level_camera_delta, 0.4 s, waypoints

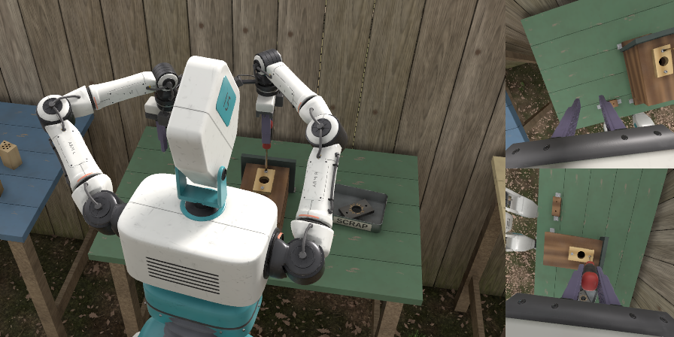R 46 1194 1403, 1 100 1, 16 -2 99, 29. L -232 1232 1385, 0 100 0, 96 0 -29, 46. Base. Camera 1489, 0 69 73, 100 0 0

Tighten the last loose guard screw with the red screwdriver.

R500490499499478501471 L500500500 B500500500
